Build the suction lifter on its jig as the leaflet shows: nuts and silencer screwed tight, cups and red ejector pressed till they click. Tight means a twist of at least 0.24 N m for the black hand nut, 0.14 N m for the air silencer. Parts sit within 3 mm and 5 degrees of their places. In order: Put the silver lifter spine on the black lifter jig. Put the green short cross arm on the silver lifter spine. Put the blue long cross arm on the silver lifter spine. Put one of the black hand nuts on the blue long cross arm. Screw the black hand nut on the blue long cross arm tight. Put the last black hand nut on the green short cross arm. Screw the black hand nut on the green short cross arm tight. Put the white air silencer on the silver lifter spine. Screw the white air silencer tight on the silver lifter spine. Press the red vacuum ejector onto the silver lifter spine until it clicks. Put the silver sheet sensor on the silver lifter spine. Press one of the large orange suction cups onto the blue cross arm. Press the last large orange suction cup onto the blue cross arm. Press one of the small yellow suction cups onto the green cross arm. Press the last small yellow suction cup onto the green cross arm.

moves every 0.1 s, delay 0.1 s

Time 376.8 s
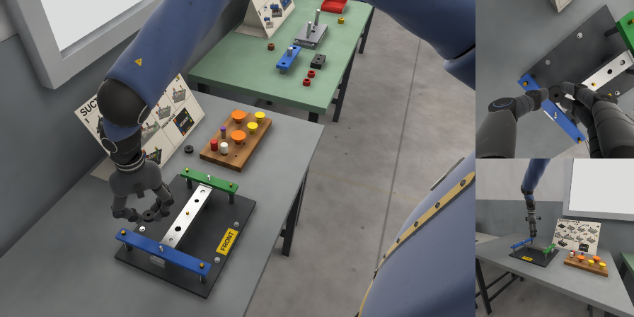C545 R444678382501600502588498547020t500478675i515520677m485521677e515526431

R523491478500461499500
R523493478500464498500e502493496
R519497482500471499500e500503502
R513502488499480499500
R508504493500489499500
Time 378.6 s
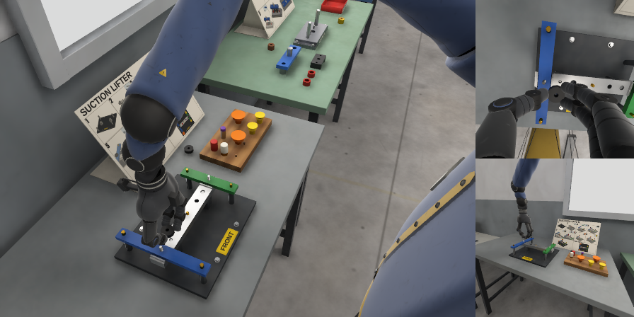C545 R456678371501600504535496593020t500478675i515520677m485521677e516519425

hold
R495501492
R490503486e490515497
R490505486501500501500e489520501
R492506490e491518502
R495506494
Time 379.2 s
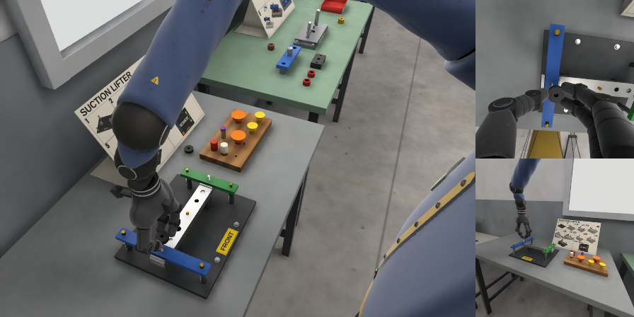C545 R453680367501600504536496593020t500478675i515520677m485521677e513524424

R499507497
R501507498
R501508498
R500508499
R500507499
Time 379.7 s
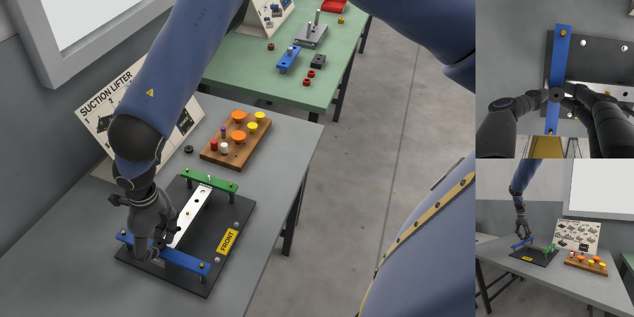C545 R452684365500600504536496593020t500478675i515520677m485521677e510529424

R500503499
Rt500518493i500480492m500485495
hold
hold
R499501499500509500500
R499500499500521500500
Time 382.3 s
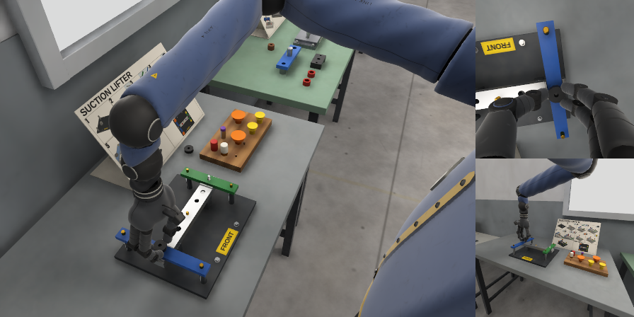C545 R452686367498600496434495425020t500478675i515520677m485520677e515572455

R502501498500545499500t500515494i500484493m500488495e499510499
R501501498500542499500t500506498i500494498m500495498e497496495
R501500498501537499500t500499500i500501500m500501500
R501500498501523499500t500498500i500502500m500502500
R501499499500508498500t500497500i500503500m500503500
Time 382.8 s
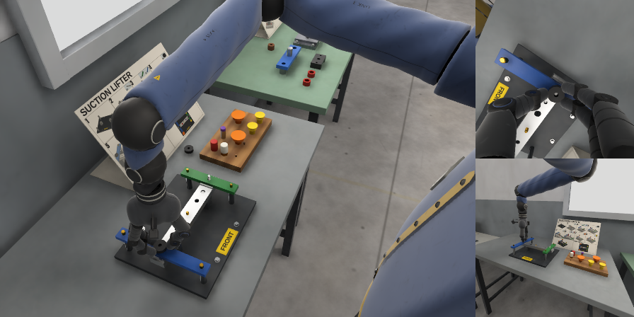C545 R453686366496600498400496496022t500477675i515521677m485521677e514575454

R501498499500502498500t500496500i500504500m500503500
R500497499501498498500t500495500i500506500m500505501
R500497499501482498500t500496501i500506500
R499498499500464499500
R499499500500455500500i500501501
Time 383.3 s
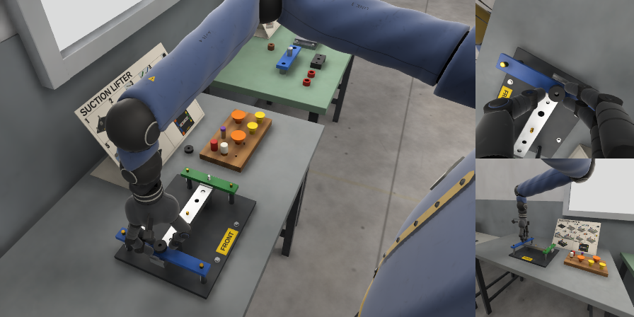C545 R453686367500600499400500491034t500471676i515528678m485527677e513575453

R500499500500453501500t500499500e499486496
R500498500500453501500i500499500
R499498500500452500500m500501500
R499499499500452500500e498484493
R498499499500452500500
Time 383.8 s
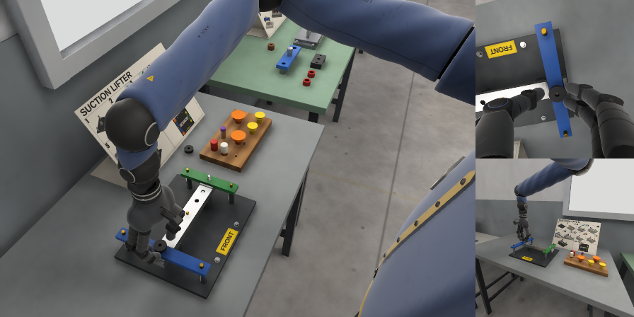C545 R453686367501600499445500417036t500470676i515529678m485528678e513567451

R498499499500452500500
R498499499500453500500e498483492
R499499498500452500500
R499498497500452501500
R500499498499453501500e499483491
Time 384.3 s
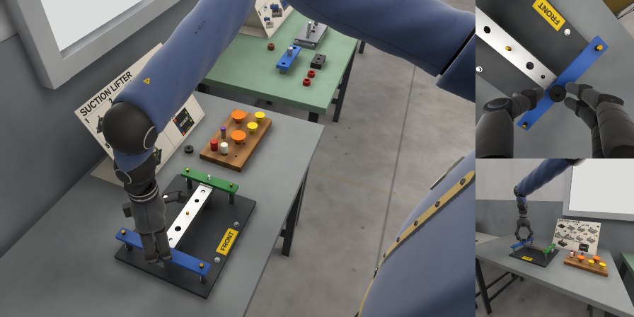C545 R451686367501600500533500406037t500470676i515529678m485529678e511557445

R499499498499452500500
R499499497500452500500
R499499497500451501500e498483487
R500499497500451501500
R501499497500450500500
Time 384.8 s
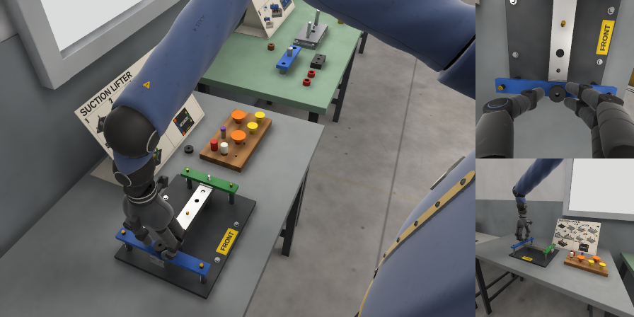C545 R451686367501600501595500470037t500470676i515529678m485529678e510546439

R501499498500451500500e499480485
R501498497499451500500
R502498497499450500500
R502499498500450501500
R501499498500451501500e500482483
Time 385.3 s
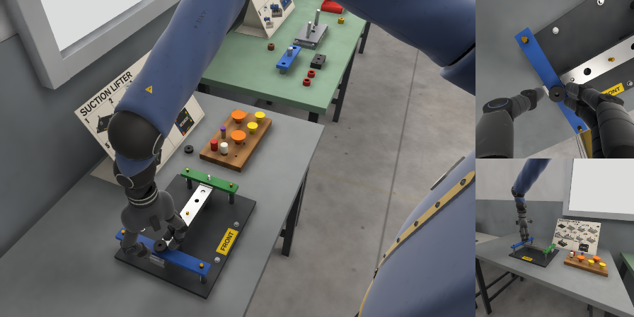C545 R451686366500600501579499562037t500470676i515529678m485529678e510535431

R501499498500451500500
R502499499500450500500
R502498500499450500500t500503500i500497500m500498500e502481483
R502499499499451500500
R502499499500451500500t500501500i500498500
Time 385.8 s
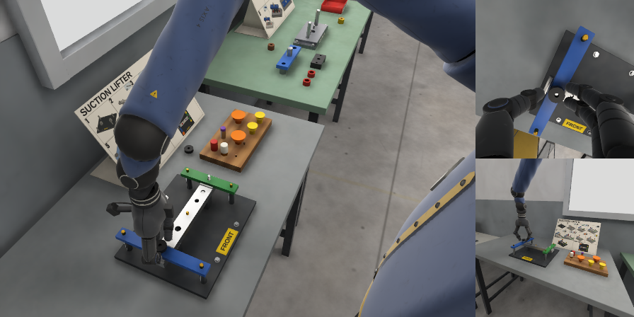C545 R452686365499600501494499600036t500470676i515528678m485529678e511524420

R502499500500451500500t500504499i500496499m500497499
R501499501499451500500t500510497i500492498m500492498
R501499501499458500500t500504501i500496501m500497501
R501499500500478501500t500502501i500497501m500498501
Rt500503499i500498499m500499500e500504506
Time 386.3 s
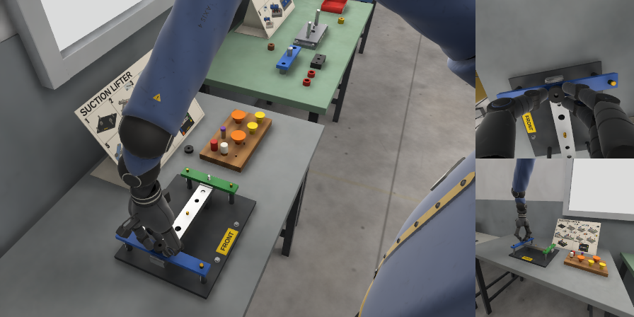C545 R452686366500600499418500557024t500477675i515522677m485523677e512516410

Rt500513494i500491496m500491496
Rt500518492i500487495m500487495
Rt500515494i500489496m500489496
Rt500517493i500488496m500488496
R500498500500504500500t500520492i500486495m500485495e499507509
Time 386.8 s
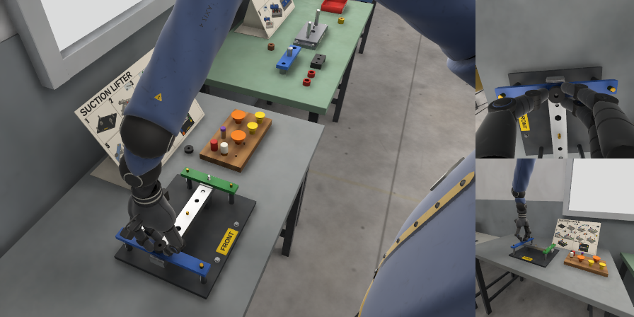C545 R452686366499600499415499553021t500478675i515520677m485522677e512516411

R500498499500512500500e499518526
R500498499500523500500t500522491i500484495m500483495e499530540
R500498500500533500500e498533536
R500498499500539499500
R500499498500543499500
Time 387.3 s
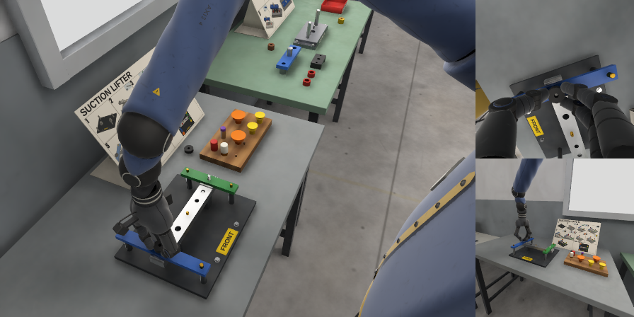C545 R452686366499600499437500577020t500478675i515519677m485521677e511526425

R500499498501547500500
R500499498501549500500
R499499499500549500500e498520513
R499499499500549500500
R499499499500548500500
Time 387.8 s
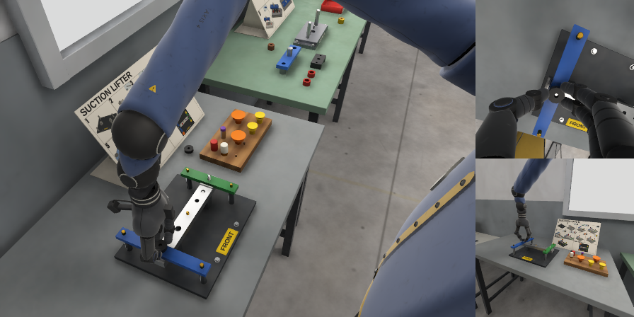C545 R452686366499600500521500598019t500479675i515520677m485522677e511537433

R500499499500548500500
R500499499500549500500
R500499499500549499500e499520509
R500499499500547499500e499515506
R500499499501545500500e499509503
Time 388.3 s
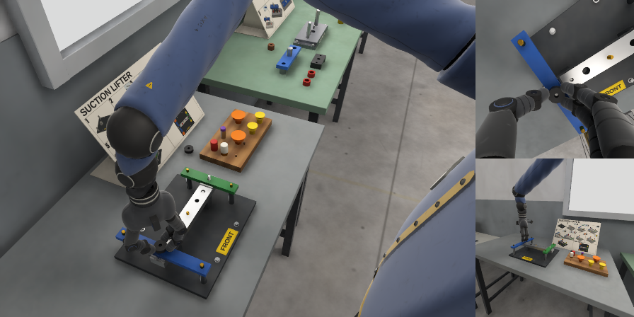C545 R451686366500600501591500541019t500479675i515520677m485522677e511548441

R500499499501543500500
R500499499500544500500
R500499500500547500500e501519510
R500499500501548500500
R500499499501549500500
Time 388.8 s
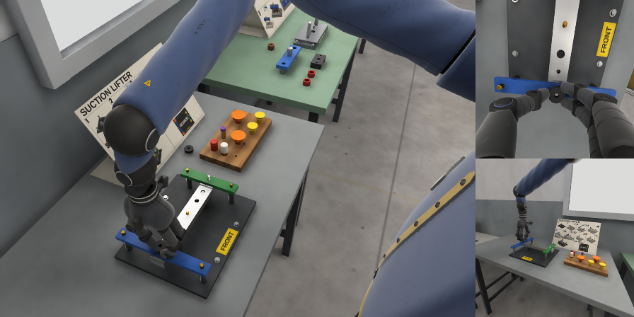C545 R452686367501600500590499456019t500479675i515520677m485522677e511556445

R501499499500549500500e502519509
R501499499500548500500
R500499499501547500500t500521491m500482493
R500499498501547500500
R500499498500547500500e501517505
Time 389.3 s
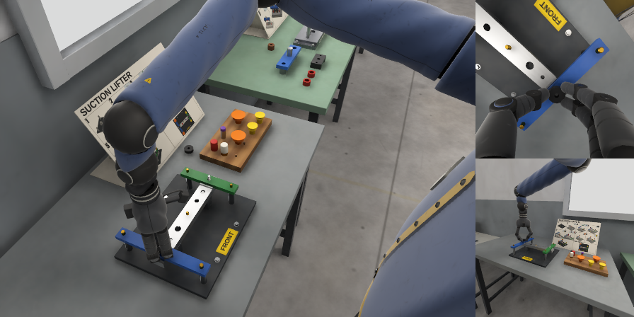C545 R452686367501600500519499402019t500479675i515520678m485522678e512566449

R500499499500546500500
R500499499501547500500
R500499498501547500500e501515504
R500499498500545500500
R500499499500543500500e501509502
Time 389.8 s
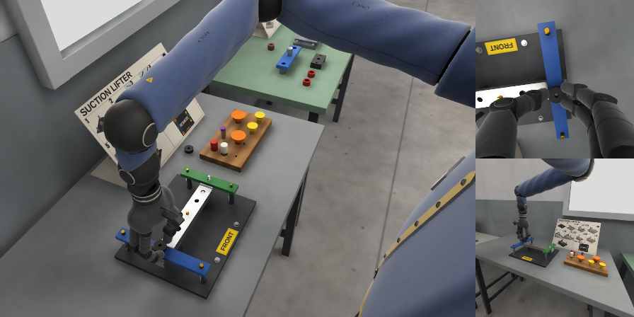C545 R453686367500600499434499424019t500479675i515520678m485522677e513575452

R499499499501541499500t500514495i500489496m500488496e499495499
R499499499501539499500t500503499i500497499m500497499e499489498
R500499499500532500500t500499500i500501500m500501500
R500498500500517500500t500498499i500503500m500503500
R500498500500505500500t500498500i500504500m500504500
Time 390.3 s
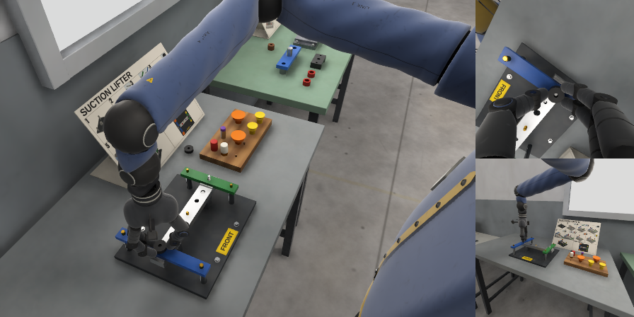C545 R453686366500600499401500489022t500477676i515521678m485522677e513575453

Rt500496500i500507500m500505500
R501498499501493500500t500495500i500507500
R500498499501475500500i500505500
R500499499500459500500t500497500i500502500
R500499499500452500500e500487498
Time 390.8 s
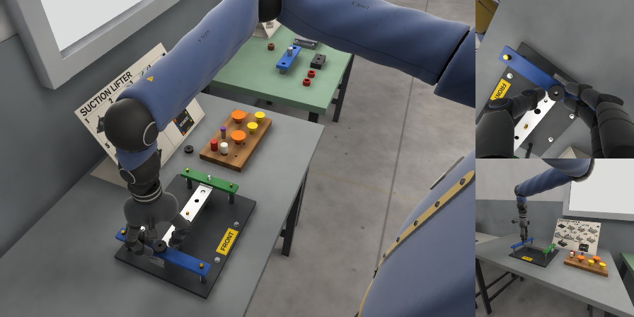C545 R453686367500600499401500485034t500471676i515528678m485528678e513574452

R500499500500452500500m500501500
R499499499500453500500e499485496
R499499499499452500500
R499499499500452500500e499484495
R499499499500453501500
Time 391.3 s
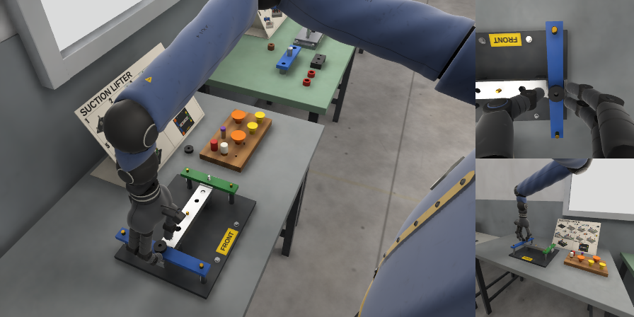C545 R452686367501600499460500409037t500470676i515529678m485529678e512565450

R499498499500453501500e498482491
R499499498500452500500
R499499498500452500500
R499499498500452500500e499482491
R499498498500451500500
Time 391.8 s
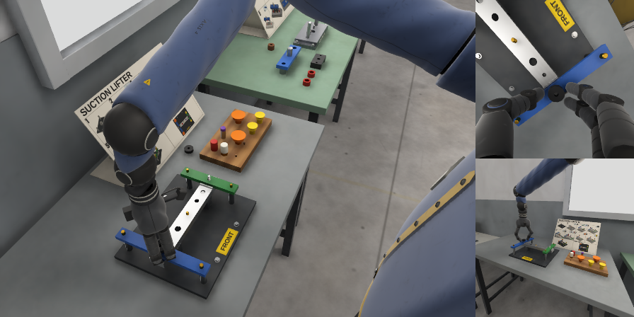C545 R452686367501600500548500412037t500470676i515529678m485529678e511556445

R500499498500451500500
R500499498500450501500e499482489
R500499497499450500500
R501498497499450500500e500479487
R501499498500450501500
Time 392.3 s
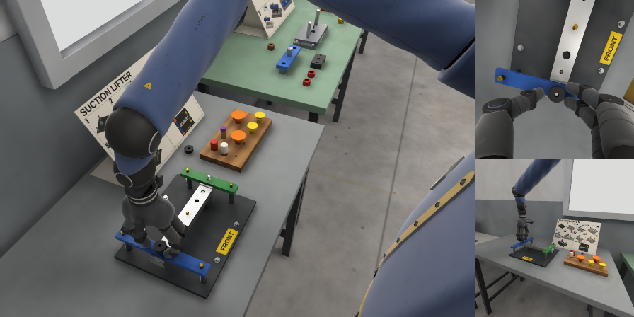C545 R451686366501600501599499488037t500470676i515529678m485529678e510544438

R501498498500450501500
R501499497500450500500
R501499498500450500500e500482485
R501499498499451500500
R501498498499451500500e501482484
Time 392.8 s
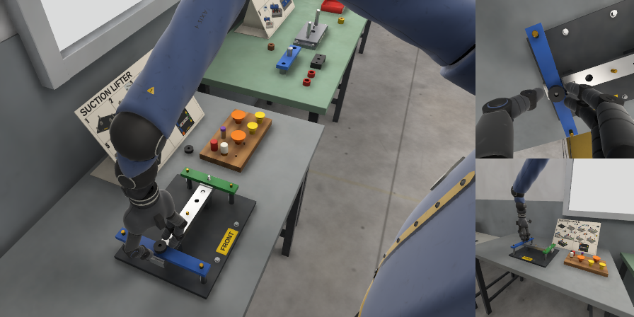C545 R451686366500600501566499576037t500470676i515529678m485529678e510533429

R502499499500451500500
R502498499500450501500
R502499499499450500500i500499500e501484482
R502499500499451500500t500507499i500494499m500495499
R501499500500451500500t500500501i500499500m500499500
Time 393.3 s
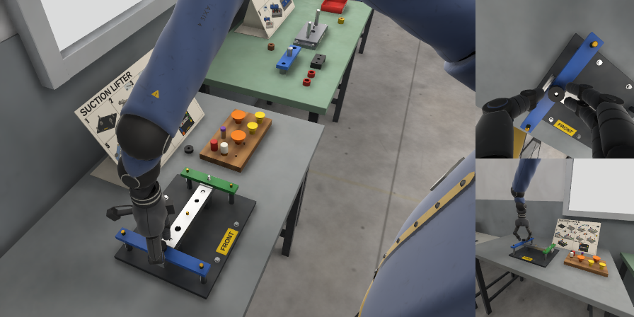C545 R452686366499600500476500597037t500470676i515529678m485529678e511522419

R501500500500450500500t500508498i500493498m500493499
R501500500499451500500t500502501i500497501m500498501
R501499500499468500500t500503501i500497501m500497501
R501499500500488501500t500502501i500497501m500497501e499501502
Rt500504500i500495500m500495500
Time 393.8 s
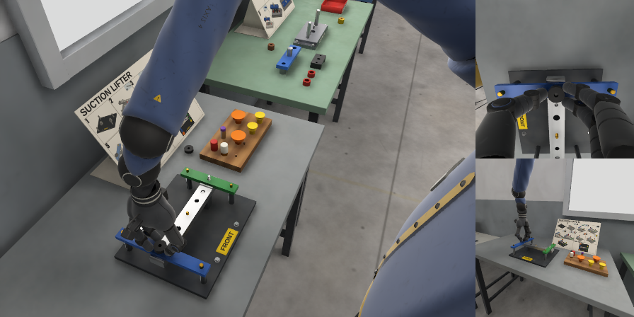C545 R452686366500600499411500546026t500475676i515524678m485524678e512515408

Rt500499500i500498500m500495500
Rt500507498i500494498m500495498
R501499499t500517493i500487495m500489495
Rt500526489i500481493m500482493
R501499499500508500500i500481493e499514518
R500498499500518500500m500482493e499521530
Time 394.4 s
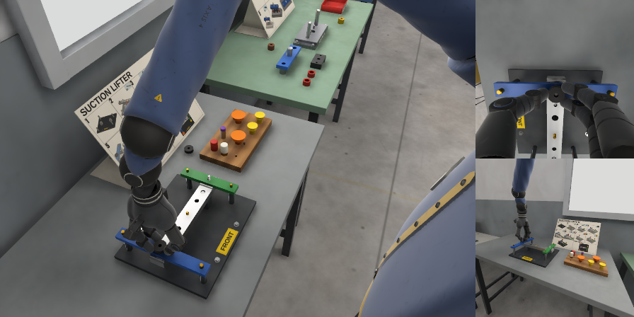C545 R453686366499600499410499545020t500478676i515521678m485521677e512515410

R500498499500531500500
R499498499500543499500
R499498499500549499500
R499499498501550500500
R499499499501549500500
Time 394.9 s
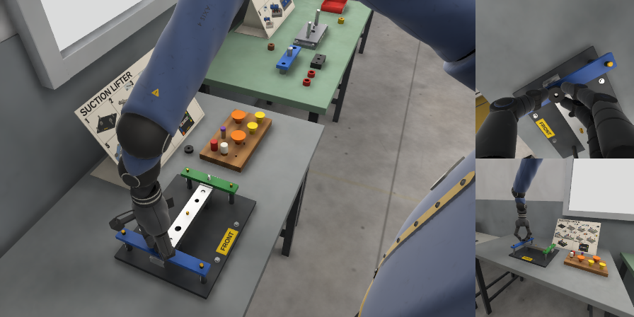C545 R452686366499600499456500590020t500479676i515520678m485521678e511526424

R499498499500550500500e499520517
R499498499500549500500
R499499499500549500500
R499498499500550500500
R499498499501550499500e499520513
